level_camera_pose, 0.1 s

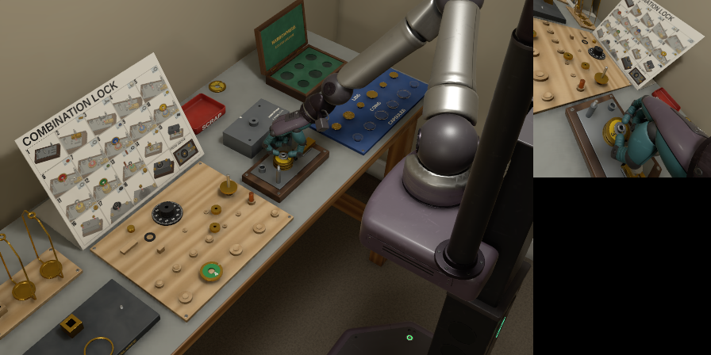R 48 1228 1279, -5 99 -11, -99 -4 11, 11, tips 18 28 106, 18 63 108, 6 44 67, -10 42 60, -21 40 54. Base. Camera 1272, 0 71 70, 100 0 0
R512807570495599489401496511011t500500500i500500500m500500500r500500500l500500500 B500500500

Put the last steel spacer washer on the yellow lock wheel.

R512808570495599489401496511008t499501499i501495498
